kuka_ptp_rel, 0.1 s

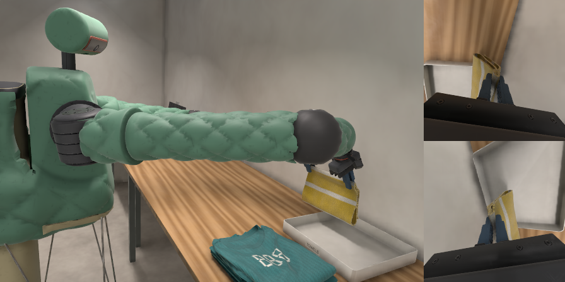R joints 100 44 -107 86 77 -60 -42, 988 -309 241, 45 0 -89, -89 1 -45, 8. L joints 81 12 -79 73 55 -83 -30, 989 -101 240, 45 0 -89, 89 0 45, 13. Torso joints 692. Base. Camera 29 -1081 644, 43 87 -23, 90 -43 5

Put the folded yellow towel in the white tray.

R: PTP_REL {A1 -0.19, A2 0.20, A3 -0.10, A4 -1.71, A5 0.43, A6 0.86, A7 -1.91}
R: GRIP(0.0)
L: PTP_REL {A1 0.14, A2 -2.12, A3 0.00, A4 -3.14, A5 -0.34, A6 0.91, A7 -0.81}
L: GRIP(6.5)
